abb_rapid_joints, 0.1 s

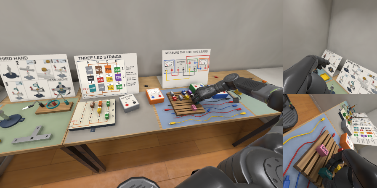R joints 91 90 -110 65 144 -67 -124, 368 -611 46, 31 -9 -95, 28 96 0, 23, tips 15 28 124, 24 67 126, 7 65 126, -10 41 66, -21 39 60. L joints 62 75 -11 134 49 -95 99, 434 367 441, 77 -22 -60, -50 -79 -35, 96, tips 15 12 123, 21 -106 124, 4 -106 125, -13 -107 122, -28 -104 102. Torso joints 265. Base. Head -25 40. Camera 98 -38 560, 65 -33 -69, -43 -90 3
T_ROB_R: MoveAbsJ [91.3,90.2,-109.7,65.1,143.7,-67.0,-123.9], vmax, fine, tool0;
T_ROB_R: g_MoveTo 22.5;
T_ROB_R: Set_thumb [15.2,28.1,124.5];
T_ROB_R: Set_index [23.8,66.6,125.6];
T_ROB_R: Set_middle [6.7,64.7,125.8];
T_ROB_R: Set_ring [-9.6,40.6,66.3];
T_ROB_R: Set_little [-21.3,39.0,59.6];
T_ROB_L: MoveAbsJ [62.0,74.7,-10.9,134.1,48.7,-94.7,99.3], vmax, fine, tool0;
T_ROB_L: g_MoveTo 96.0;
T_ROB_L: Set_thumb [15.0,12.0,123.1];
T_ROB_L: Set_index [21.1,-105.6,124.2];
T_ROB_L: Set_middle [4.0,-106.2,125.3];
T_ROB_L: Set_ring [-12.6,-106.9,121.5];
T_ROB_L: Set_little [-28.2,-104.4,102.2];
Set_torso [265.2];
Set_base [0.0,0.0,0.0];
Set_head [-25.5,40.0];

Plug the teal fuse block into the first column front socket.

T_ROB_R: MoveAbsJ [91.0,90.0,-109.9,64.9,144.1,-66.7,-124.3], vmax, fine, tool0;
T_ROB_R: g_MoveTo 12.6;
T_ROB_R: Set_thumb [15.2,33.2,124.5];
T_ROB_R: Set_index [23.8,60.3,125.6];
T_ROB_R: Set_middle [6.7,58.7,125.8];
T_ROB_R: Set_ring [-9.6,40.6,66.4];
T_ROB_R: Set_little [-20.8,38.8,59.6];
Set_head [-25.3,40.0];
